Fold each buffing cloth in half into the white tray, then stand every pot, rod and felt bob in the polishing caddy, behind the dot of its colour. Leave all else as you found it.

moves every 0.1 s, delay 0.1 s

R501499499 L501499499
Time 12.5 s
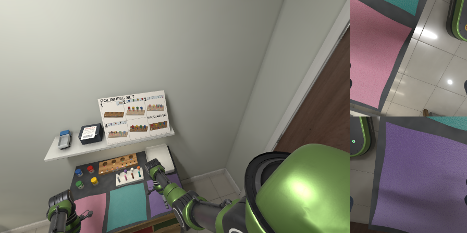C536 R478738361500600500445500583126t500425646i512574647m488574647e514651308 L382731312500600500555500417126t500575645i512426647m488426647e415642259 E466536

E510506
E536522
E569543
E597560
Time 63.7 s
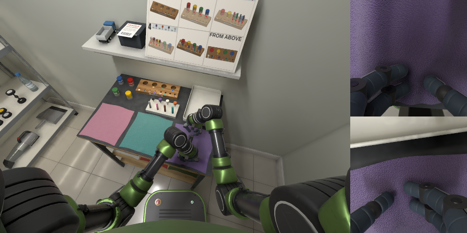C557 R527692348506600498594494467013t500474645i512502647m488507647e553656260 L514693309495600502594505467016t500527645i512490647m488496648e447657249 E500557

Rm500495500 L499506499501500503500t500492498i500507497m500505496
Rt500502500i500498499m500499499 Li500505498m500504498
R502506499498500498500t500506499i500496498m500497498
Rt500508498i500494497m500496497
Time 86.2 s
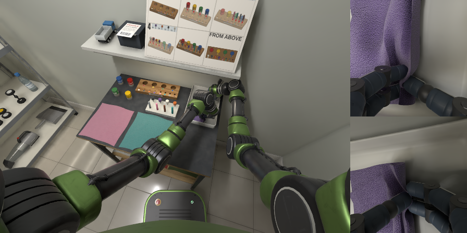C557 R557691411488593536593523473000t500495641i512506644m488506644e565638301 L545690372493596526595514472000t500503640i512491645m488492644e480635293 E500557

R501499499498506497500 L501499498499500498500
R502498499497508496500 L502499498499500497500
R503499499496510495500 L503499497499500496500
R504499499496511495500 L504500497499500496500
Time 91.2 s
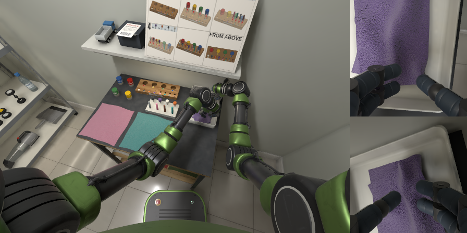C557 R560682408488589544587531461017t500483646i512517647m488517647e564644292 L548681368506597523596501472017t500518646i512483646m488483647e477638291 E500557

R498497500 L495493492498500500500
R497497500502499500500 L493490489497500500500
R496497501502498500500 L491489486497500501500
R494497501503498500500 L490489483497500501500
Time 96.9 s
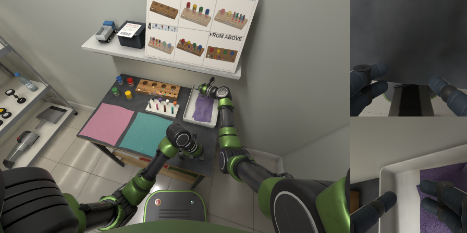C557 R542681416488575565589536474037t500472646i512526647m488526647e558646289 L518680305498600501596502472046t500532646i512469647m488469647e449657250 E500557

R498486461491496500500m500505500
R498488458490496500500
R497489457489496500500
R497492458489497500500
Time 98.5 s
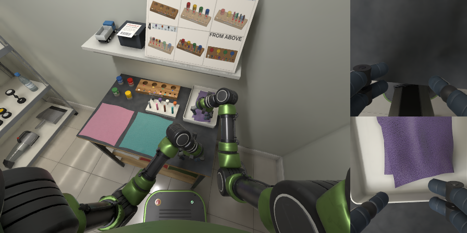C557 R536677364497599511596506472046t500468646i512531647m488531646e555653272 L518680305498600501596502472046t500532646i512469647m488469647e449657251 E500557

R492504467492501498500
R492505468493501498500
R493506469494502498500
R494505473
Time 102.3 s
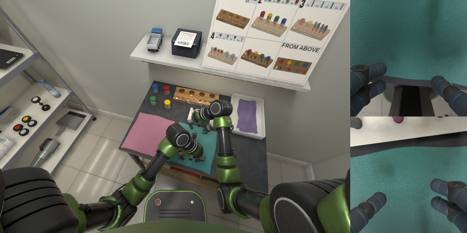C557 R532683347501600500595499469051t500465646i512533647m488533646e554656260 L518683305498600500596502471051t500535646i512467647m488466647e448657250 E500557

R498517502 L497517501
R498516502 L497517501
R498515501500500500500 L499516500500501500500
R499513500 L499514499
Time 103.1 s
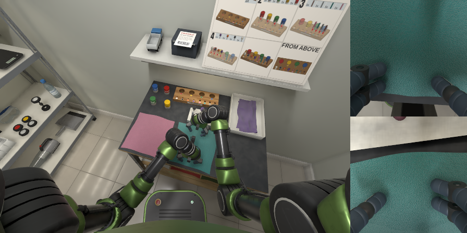C557 R531693348501600500595499469051t500465646i512533647m488534646e554656259 L517693306498600500595502469051t500535646i512467647m488466647e446657248 E500557

R500504499 L499504499
hold
Lm500501500
L499504499500500500500
hold
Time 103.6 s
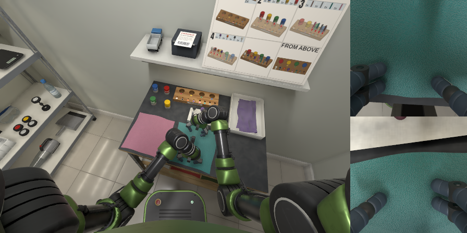C557 R531693348501600500595500469051t500466645i512534647m488534646e554656259 L517693307499600500595501469052t500535646i512467646m488466646e447657249 E500557

hold
Rt500503500i500497500m500497500 Lt500496500i500503500m500503500
Rt500512498i500491499m500491499 Lt500487497i500509498m500509498
Rt500521494i500483496m500484496 Lt500478494i500516497m500517497
R500504499t500528491i500478495m500479495 Lt500473491i500520495m500523495
Rt500522492i500478494m500481495 L501503499t500479492i500517495m500525494
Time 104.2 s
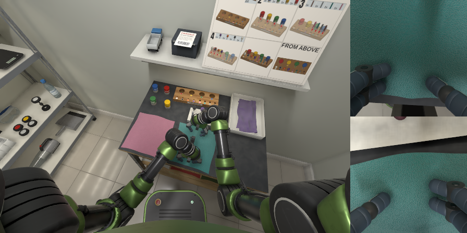C557 R532693348501600500595499469028t500480642i512527645m488524644e554656259 L517693306498600501595502469029t500519642i512478644m488468645e447657248 E500557

Rt500511497i500484497m500488498 Lt500487496i500514497m500523495
R499501499500500499500t500483508i500507504m500509504 L501501499501500500500t500495500i500508499m500512498
R500500499t500483509i500510505m500510505 Lt500501504i500502502m500503502
R500500499499500498500t500483508i500509504m500509505 L500500499501500501500t500504505i500500502m500499503
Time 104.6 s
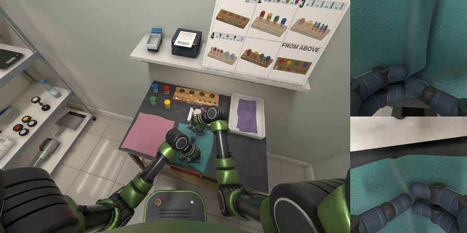C557 R531694348502600500595498469009t500487641i512513643m488514643e554656259 L517694306498600501595502469000t500505638i512490642m488491641e446657248 E500557

Rt500494504i500503503m500503503 L500501499t500505504m500498502
Rt500502500i500497500m500498500 L500502499500500502500t500506503i500498501m500497502
R499504499499500499500t500512495i500488496m500490496 Lt500508504i500494503m500493503
R499504499499500498500t500521490i500481493m500483493 L499502499500500502500t500505503i500497502m500496503
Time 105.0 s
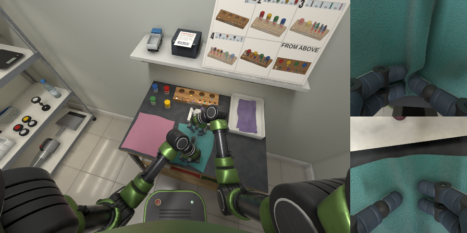C557 R531693348503600499595497469015t500485644i512518646m488517646e554656260 L518694306497600502595503469001t500508641i512490644m488491643e447657249 E500557

Rt500520490i500481493m500484494 L499502499t500500501i500501501m500500501
R499502500500500498500t500512494i500485495m500489496 L499503499500500502500t500491497i500508498m500507498
Rt500511495m500489496 Lt500483491i500515494m500514494
R499501500500500499500m500489496 L500503499500500502500t500483491i500515494m500515494
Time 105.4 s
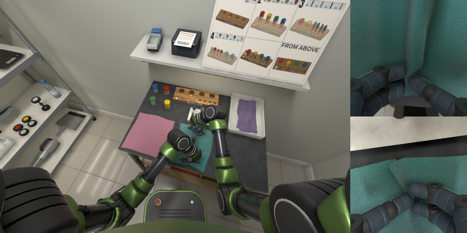C557 R531694348505600498595495469000t500496639i512508643m488508643e553656260 L517694306495600502595505469000t500506642i512490644m488491644e447657249 E500557

R499501500499500499500t500512494i500487495m500488496 L500502499i500515493
L500502499500500501500t500484491
Rm500487495
Rt500513493i500487494
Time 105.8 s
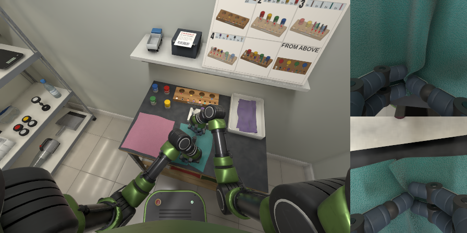C557 R531694348506600497595493469000t500496640i512508644m488508643e553656260 L517694307493600502595507469000t500506641i512491644m488492644e447657249 E500557

R499501499
hold
hold
Ri500487494
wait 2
R500500500 L500500499
R500498500 L500499499
R500494500501501501500 L500495499
R500490499501502502500 L500491499500500499500i500516494
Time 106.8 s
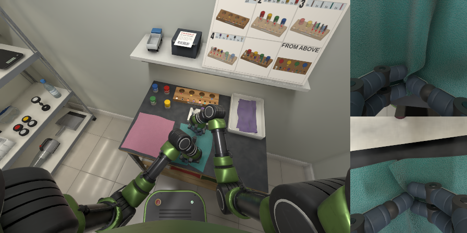C557 R531693348506600497595493469000t500496640i512507643m488507643e553656260 L517693306493600502595507469000t500506641i512491644m488493644e448657249 E500557

R500485499501503503500i500487494 L500486499m500513494
R500482499501504503500 L499483499500500498500
R500480499502505503500m500487494 L499481499499500497500t500483491i500515493m500514494
R499479499502505504500 L499480499499500497500
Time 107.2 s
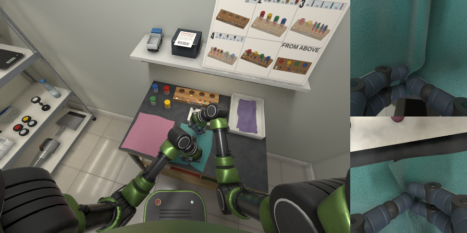C557 R531688348503600499593497464000t500496640i512507644m488507644e553656260 L517688306496600502595505469000t500506642i512492645m488493644e448657249 E500557

R499479499502504504500t500514493 L500480499499500497500i500516493
R500480500502504504500 L500480499499500496500m500514493
R500480500502504504500i500487494 L500480499499500496500
R500480500502505505500i500486494 L499480499499500496500t500482490
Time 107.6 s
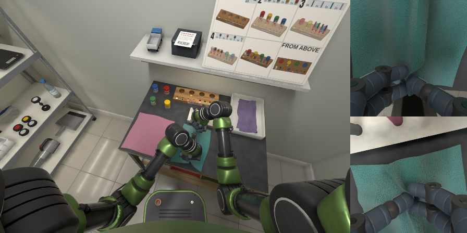C557 R531681348498600501591503460000t500497640i512507644m488507644e554656259 L517681306500600500595500469000t500506642i512492645m488494645e448657250 E500557

R500479499503505505500m500486494 L499480499498500496500
R500480499503505505500 L499480499498499495500
R500480499504504504500t500514492 L500480499498499495500
R500480499504504504500t500515492i500486493 L500480499498499495500
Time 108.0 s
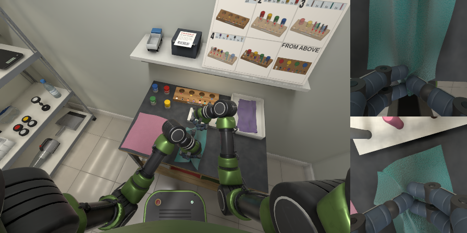C557 R531674348492600505589509455000t500497641i512507644m488507644e554656259 L518674306506600498595494470000t500506642i512492645m488494645e449657251 E500557

R500480499504504505500m500486493 L500480500498499494500
R500481500505504505500 L501480500498499494500
R500481500505504505500 L501480499498499493500
R500482499505504504500 L501481499498499493500
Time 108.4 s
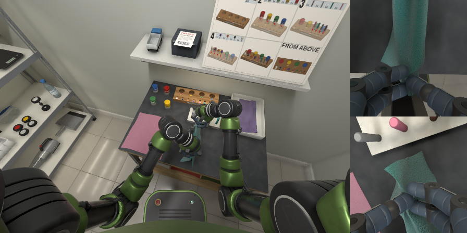C557 R531667348487599511586517451000t500497641i512507644m488507644e555656257 L518667306513599496595487471000t500506642i512492645m488494645e450657253 E500557

R501483499505504504500i500485493 L500483499498499494500
R500486499504504503500 L500486499499499495500
R500490500503503503500 L500490499499499497500
R500493500m500485493 L500493499
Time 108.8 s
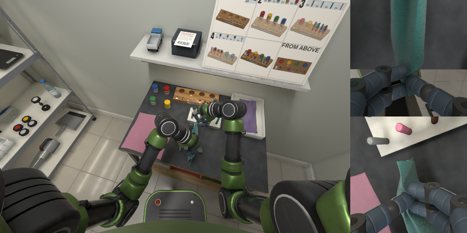C557 R531662348483597516583523449000t500497641i512507644m488507644e555656256 L518662306519598495594480473000t500506642i512492645m488494645e450657254 E500557

L500496499500500499500
L499498499500500499500
hold
L499500498
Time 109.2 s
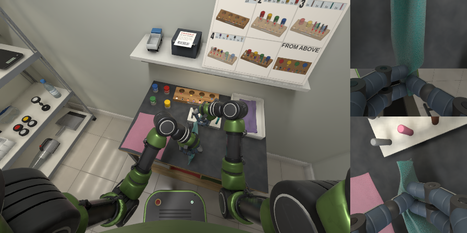C557 R531661348482597517582524448000t500497641i512506644m488507644e555656256 L518661307520598494594479473000t500506642i512492645m488494645e450656254 E500557

hold
hold
hold
hold
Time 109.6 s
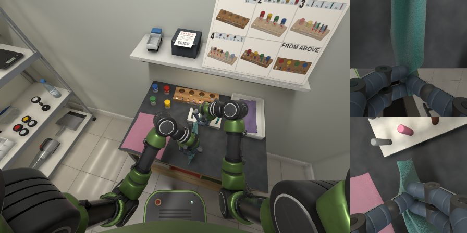C557 R531661348482597517582524448000t500497641i512506644m488507644e555656256 L518661306520598494594479473000t500506642i512492645m488494645e450657254 E500557

hold
hold
hold
hold
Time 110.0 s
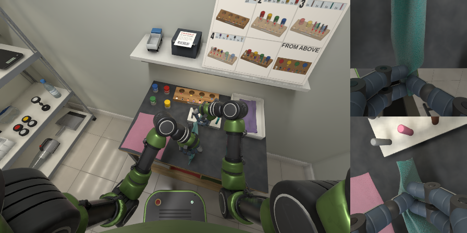C557 R531661348482597517582524448000t500497641i512506644m488507644e555656256 L518661306520598494594479473000t500506642i512492645m488494645e450657254 E500557

hold
B500499500
B498495500
B496486500
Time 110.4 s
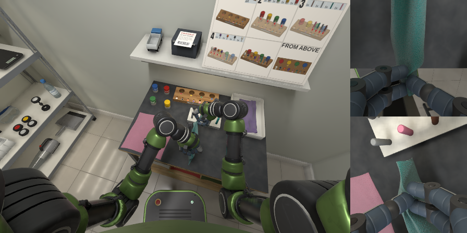C557 R531661348482597517582524448000t500497641i512506644m488507644e555656256 L519661306521598494594479473000t500506642i512492645m488494645e450656253 E500557

B492474500
B489462500
B486452500
B484445500
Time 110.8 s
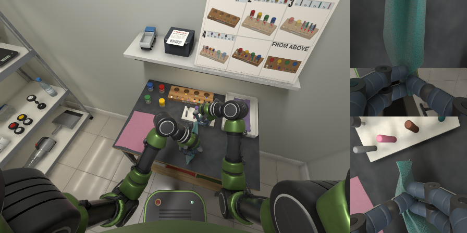C557 R532661348483597517582524448000t500497641i512506644m488507644e554656256 L519661306521598494594478473000t500506642i512492645m488494645e449656254 E500557

B483440500
B482438500
B482438500
R499500500 B482440500
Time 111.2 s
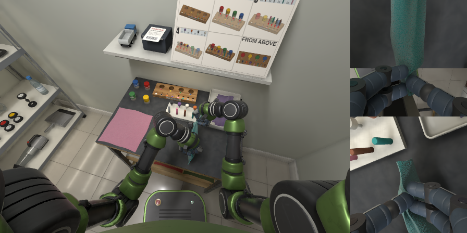C557 R531661348482597517582524448000t500497641i512506644m488507644e555656256 L518661306520598494594479473000t500506642i512492645m488494645e450656254 E500557

B484444500
B486451500
B488460500
B491470500
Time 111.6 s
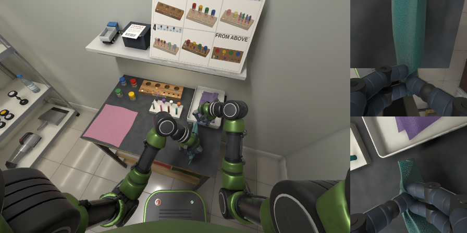C557 R530662348482597517582524448000t500497641i512506644m488507644e553656256 L518661307520598494594479473000t500506642i512492645m488494645e448657254 E500557

B494482500
hold
hold
hold
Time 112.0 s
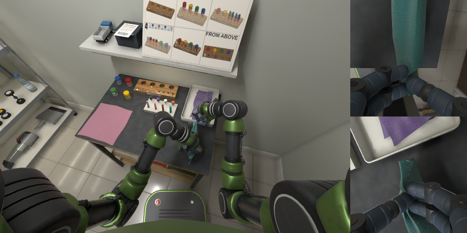C557 R530661348482597517582524448000t500497641i512506644m488507644e554656256 L518661307520598494594479473000t500506642i512492645m488494645e449657254 E500557

hold
hold
hold
hold
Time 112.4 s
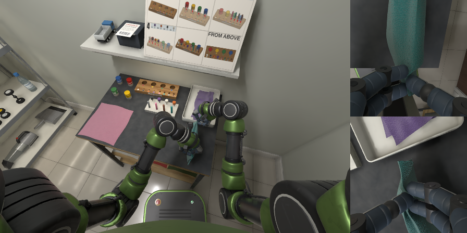C557 R531661348482597517582524448000t500497641i512506644m488507644e555656256 L518661306520598494594479473000t500506642i512492645m488494645e450656254 E500557

hold
hold
R499499499 L499500499
hold
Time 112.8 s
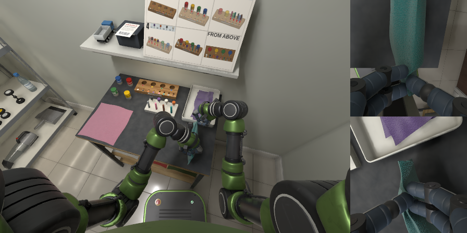C557 R531661348482597517582524448000t500497641i512506644m488507644e555656256 L518661306520598494594479473000t500506642i512492645m488494645e450657254 E500557

hold
hold
hold
hold
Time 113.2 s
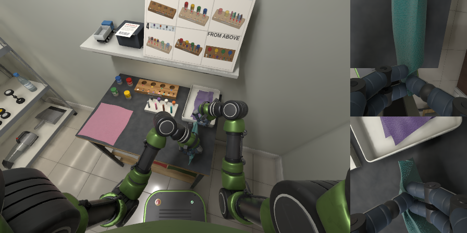C557 R531661348482597517582524448000t500497641i512506644m488507644e555656256 L518662307520598494594479473000t500506642i512492645m488494645e450657254 E500557

hold
hold
L500499499
hold
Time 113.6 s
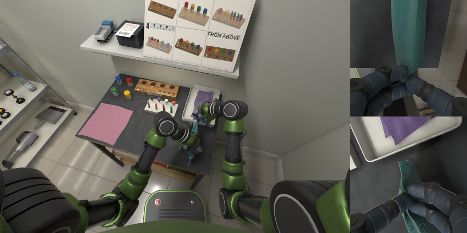C557 R531661348482597517582524448000t500497641i512506644m488507644e555656256 L518662306520598494594479473000t500506642i512492645m488494645e450657254 E500557

hold
hold
hold
hold
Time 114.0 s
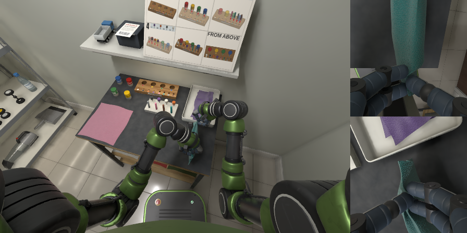C557 R531661348482597517582524448000t500497641i512506644m488507644e555656256 L518661307520598494594479473000t500506642i512492645m488494645e450656254 E500557

hold
hold
hold
R499499500501500501500 L499499499500500499500
R498498500502500502500 L498498499500500498500
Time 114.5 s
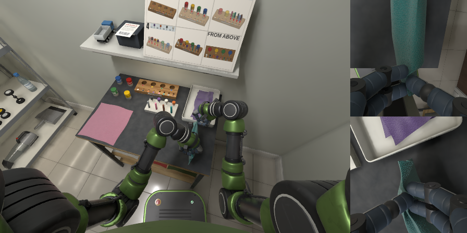C557 R531661348482597517582524448000t500497641i512506644m488507644e555656256 L518661307520598494594479473000t500506642i512492645m488494645e450656254 E500557

R497496500504500503500 L496496500499500496500
R496494501505501504500 L494493501498500495500
R494492502507501506500 L492492503498500493500
R493491504509501508500 L491491505497500491500
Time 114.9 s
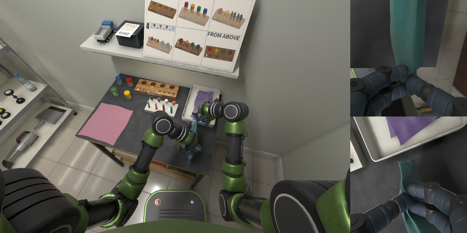C557 R529660349478595522581531449000t500497641i512506644m488507644e555657254 L517660307526596493593473473000t500506642i512492645m488494645e449657253 E500557

R493491506510500509500 L491491507497500490500
R493492507510500509500 L491492509497500490500
R493494509510501509500 L492494510497500490500m500514493
R494496510509501509500 L492496511497500490500
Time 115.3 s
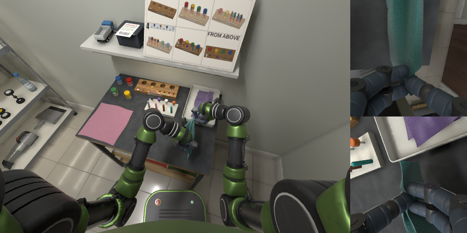C557 R527657351468589533577544454000t500497641i512506644m488507644e555657250 L514657310537592489589461475000t500505642i512492645m488494644e448657253 E500557

R495498513509501510500 L493497514498500490500
R496499517509500510500 L493498518498500489500
R497499521509500510500 L495498522498500489500
R498499525509500510500 L496499525497500489500
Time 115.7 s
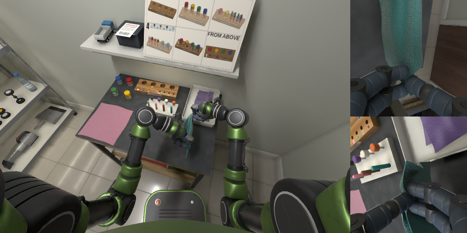C557 R525656356460582540571556458000t500497641i512507644m488507644e555657248 L513656315547587487584451476000t500505642i512492645m488494644e447657254 E500557

R499499527509500510500 L497499527497500490500
R500499529508501509500 L498499529498500490500
R500499530507501508500 L499499530498499491500
R501499531507500507500 L500499531499499492500
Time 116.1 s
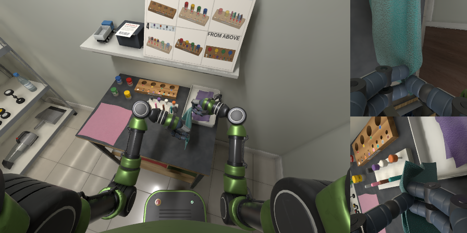C557 R525656367450572549563569464000t500497641i512507645m488507644e556657253 L512656326559579484576439478000t500505642i512492645m488494644e448656262 E500557

R502500530506500506500 L500500530499499493500
R503499529505500505500 L502500529499500494500i500516492
R503499528 L502500527499500495500
R503499527502501502500 L503500526499500496500
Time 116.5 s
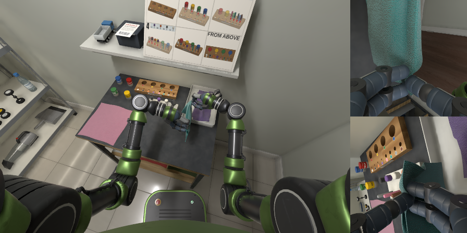C557 R525656378445565552559574469000t500497641i512507645m488507644e557656260 L512656337565574483571433479000t500505641i512492645m488494644e449654269 E500557

R503499526 L503500525500500496500
R503500526502500501500 L504500525500499496500
R504499526502500501500 L504500525500499497500
R504499526 L504500526500499497500
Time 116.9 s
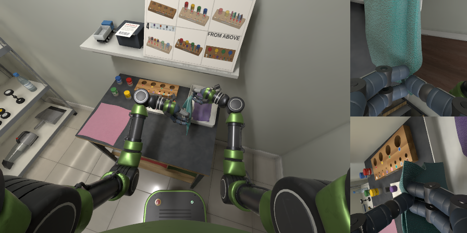C557 R527656387444564554558576470000t500497641i512507645m488507644e558654268 L514656346568571483568429480000t500505641i512492645m488494644e450651277 E500557

R504499526501501501500 L504499526500500497500
R504499527501500501500 L504500526500500497500
R504499527501500501500 L504499526
R505499527 L505500526500499498500
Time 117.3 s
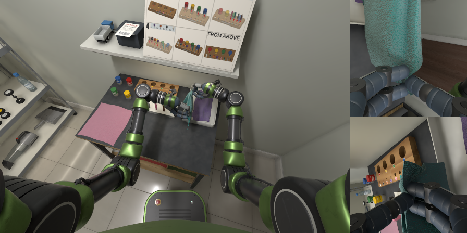C557 R528656395444563554557577471000t500497641i512507645m488507644e558652274 L515656354571568483566427481000t500505641i512492645m488494644e450649283 E500557

R505499527501500501500 L505500526500499498500
R505499527 L505500526500499498500
R505499527 L506499526
R506499527501501500500 L506499526500500499500
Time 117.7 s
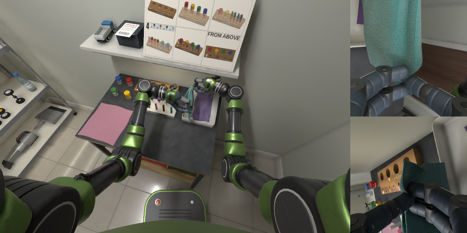C557 R530656406443562554556578471000t500497641i512507645m488507644e560648285 L517656365573566483564425482000t500505641i512492645m488494644e452644293 E500557

R506499527 L507499526501500499500
R506499526501500500500 L507500525501499499500
R506499523501500500500 L507500522
R505499518 L506500517
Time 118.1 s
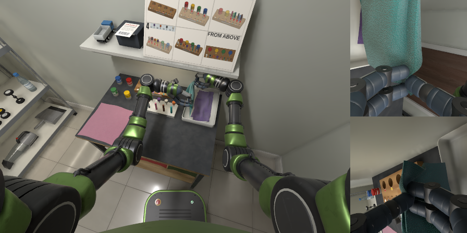C557 R532656415443561555556578472000t500497641i512507645m488507644e562643293 L519656374574565484563424482000t500505641i512492645m488494644e453638300 E500557

R504499513 L504499512
R502498508 L503499507
R501499504 L502499503500500500500
hold
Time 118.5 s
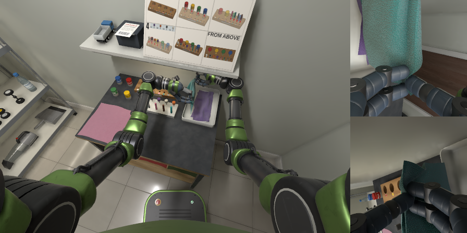C557 R533656418443561555556578472000t500497641i512507645m488507644e562641297 L520656378574565484563424482000t500505641i512492645m488494644e454635304 E500557

hold
hold
hold
R500499499499501501500 L500500498
R501500499497502502500
